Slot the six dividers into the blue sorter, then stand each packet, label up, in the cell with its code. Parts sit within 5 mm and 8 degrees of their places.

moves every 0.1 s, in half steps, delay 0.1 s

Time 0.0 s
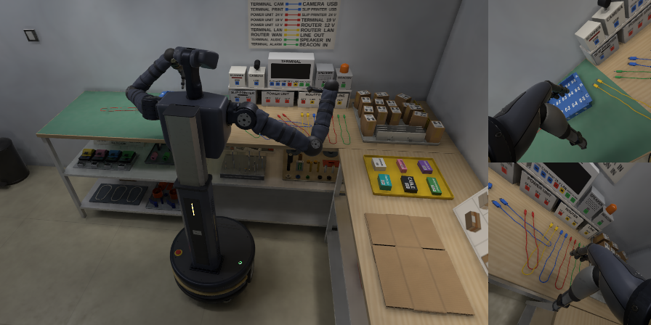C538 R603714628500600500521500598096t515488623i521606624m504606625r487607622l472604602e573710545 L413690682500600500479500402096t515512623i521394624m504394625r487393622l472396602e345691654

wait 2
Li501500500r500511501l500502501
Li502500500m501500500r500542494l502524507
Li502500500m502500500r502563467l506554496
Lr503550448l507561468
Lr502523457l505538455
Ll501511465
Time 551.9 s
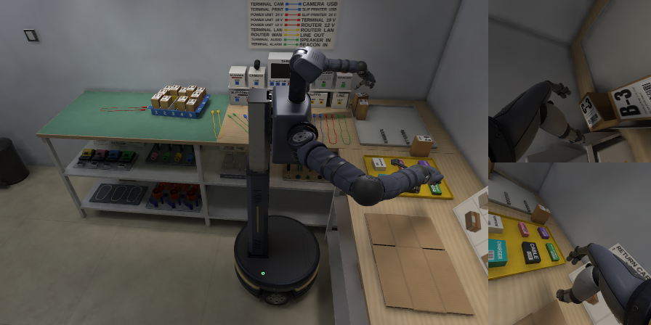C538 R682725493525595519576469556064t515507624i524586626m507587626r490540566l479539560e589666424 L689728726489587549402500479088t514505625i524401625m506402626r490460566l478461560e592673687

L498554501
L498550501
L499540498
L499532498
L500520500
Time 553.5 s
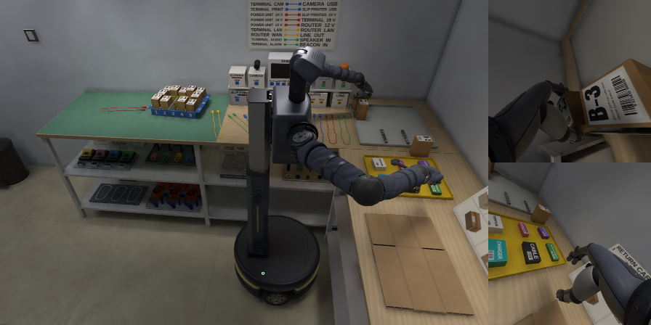C538 R682725493525595519576469556064t515507624i524586626m507587626r490540566l479539560e589666424 L688744726490587549402500479077t515499624i524407625m506407626r490460566l478461560e594676686

Lt500494501i500502501m500501500
Lt500484501i499507501m500505500r500500498l501500498
L500498500t501474499i499512500m500510499r500500497
L500496500t501473498i499513500m500513499r500500497l501500497
L500488500i499513500r500500497
L499478498i499514501r500500497l501500497
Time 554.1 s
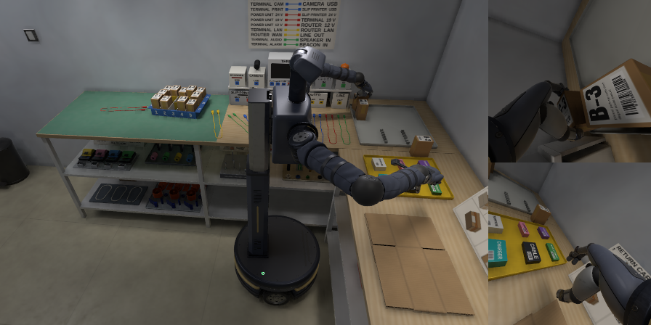C538 R682725493525595519576469556064t515507624i524586626m507587626r490540566l479539560e589666424 L688743726490587549402500479073t515495625i524407625m506407625r490460563l479461557e594676686

L500460496r500500497
L498440492r500500497l500500498
L494420483r500499497l500500498e478478506
L490412471
L486408462r500499498l500499498
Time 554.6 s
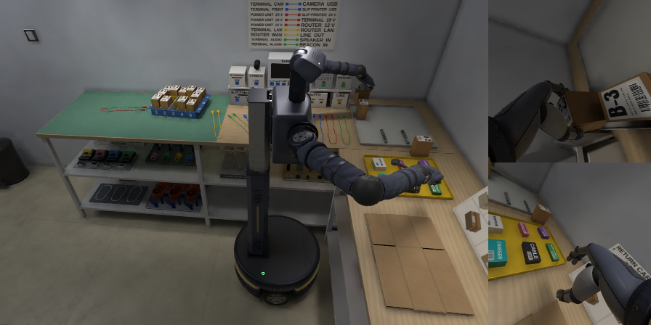C538 R682725493525595519576469556064t515507624i524586626m507587626r490540566l479539560e589666424 L687726722490587549402501479073t515496624i524408626m506407625r490460558l479461553e589672688

L484414454
L481430441
L478450429r499499499l500499499
L472470416
L469484407
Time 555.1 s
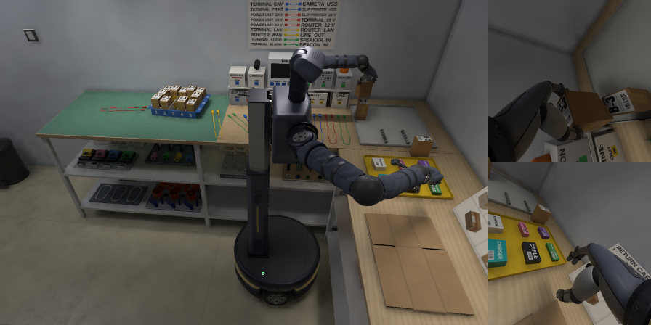C538 R682725493525595519576469556064t515507624i524586626m507587626r490540566l479539560e589666424 L682710705490587549402501479073t515496624i524408626m506407625r490459557l478459552e583671690

L467496400r500499499l500499499
L467500400
L467502400
L466500399e511486495
L466502399
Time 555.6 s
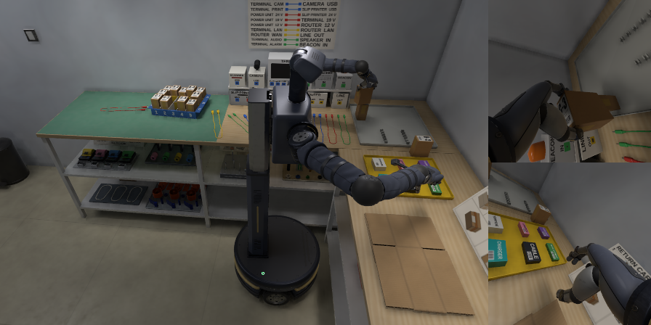C538 R682725493525595519576469556064t515507624i524586626m507587626r490540566l479539560e589666424 L673709679490587549402501479073t515496624i524408626m506407625r490458556l478458551e583671690

L469500399
L467502400
L467502400
L470500404e546472479
L472500412e551468472
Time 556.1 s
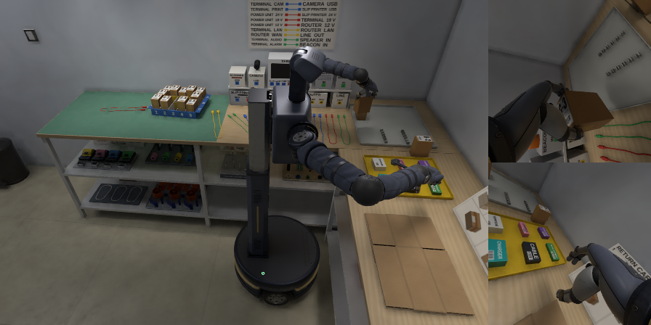C538 R682725493525595519576469556064t515507624i524586626m507587626r490540566l479539560e590666424 L665709653490587549402501479073t515496624i524408626m506407625r490458556l478458551e593666686

L477500432
L486500454
L494500478
hold
hold
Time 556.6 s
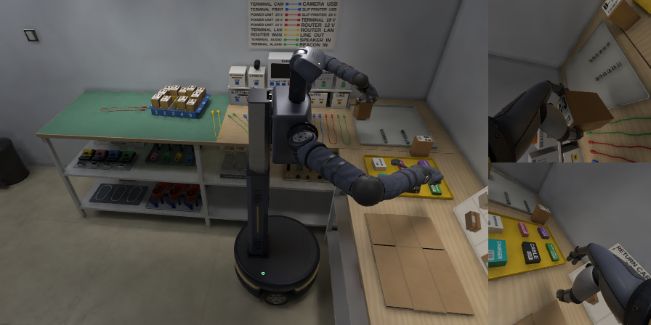C538 R682725493525595519576469556064t515507624i524586626m507587626r490540566l479539560e589666424 L661709643490587549402500479073t515496624i524408626m506407625r490458556l478458551e599662682

hold
hold
B500500504
B500500510
B500500519
L498500501 B500500526
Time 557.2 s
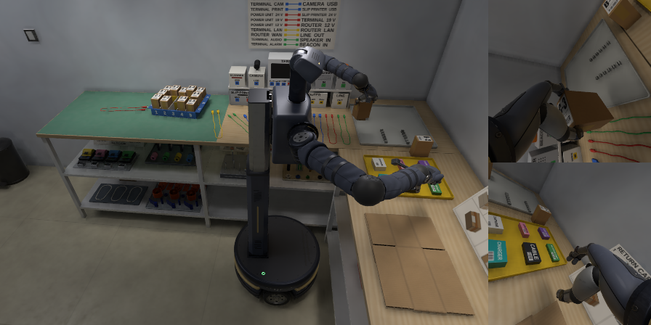C538 R683726495525595520575469558064t515507624i524586626m507587626r490540566l479539560e593666426 L660709645489587548403500477073t515496624i524408626m506407625r490458556l478458551e595662684

R499500503 B500500534
L498500501 B500500540
R499500503 B500500547
L499500503 B500500553
R501498502 B500500560
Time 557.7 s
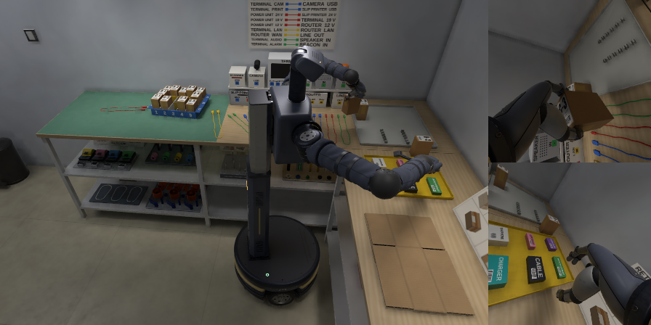C538 R690726516521595523566469568064t515507624i524586626m507587626r490540566l479539560e613666436 L646709661482587546407500463073t515496624i524408626m506407625r490458556l478458551e575662691

B500500565
L498498501 B500500569
R498500501 L497498499i500513500m499513499r500499500 B500500573
L497498499 B500500577
B500500581
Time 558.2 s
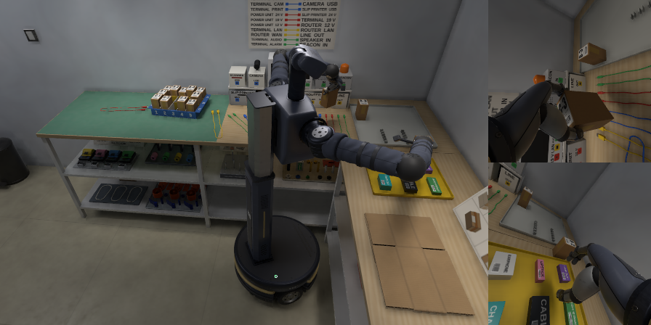C538 R695726555515595527547469582064t515507624i524586626m507587626r490540566l479539560e641666459 L616709684471587540419500441073t515496624i524408626m506407625r490457556l478458551e538663695

B500500583
B500500585
B500500585
B500500586
B500500586
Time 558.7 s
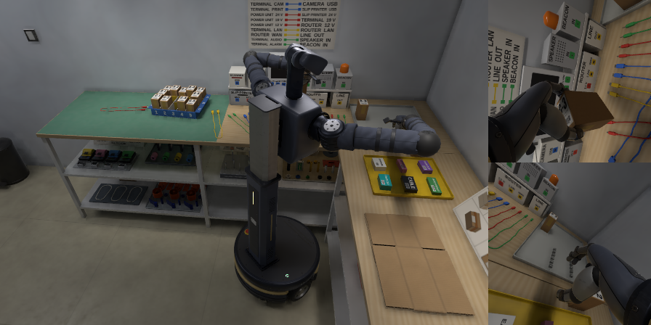C538 R688726603506595531520469593064t515507624i524586626m507587626r490540566l479539560e666666494 L573709701460587529441500419073t515496624i524408625m506407625r490457556l478458551e495663688

L499500498500498500500 B500500585
B500500583
B500500580
L500498500 B500500577
B500500574
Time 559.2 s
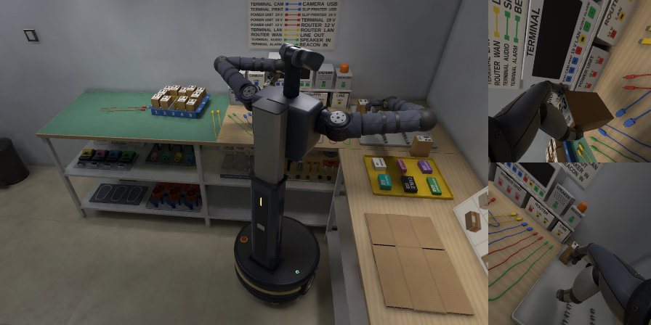C538 R666726645496595531491469595064t515507624i524586626m507587626r490540566l479539560e679666535 L527709704453587516469500405073t515496624i524408625m506407625r490457556l478458551e458663669

B500500570
B500500564
B500500558
L502498499 B500500553
B500500547
